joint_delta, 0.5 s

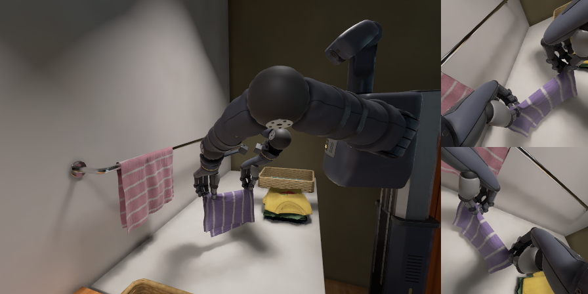R joints 99 6 -106 122 67 -103 147, 397 5 190, 4 3 -100, 86 -50 2, 0, tips 16 46 122, 21 58 126, 4 57 124, -13 52 121, -27 54 110. L joints 110 43 -125 107 104 -29 -2, 514 101 189, -4 -4 -100, -53 85 -1, 0, tips 17 -44 122, 21 -59 126, 4 -58 125, -13 -53 122, -28 -54 110. Torso joints 706. Base. Camera 322 804 492, 22 -96 -18, -98 -22 -3

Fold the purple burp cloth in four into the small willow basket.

R547557515510457602297500t501513494i499488495m500497499r500500500l500501500 L537590524586295427803500t500487495i499513495m501503498r500499500l500500500 B500500500
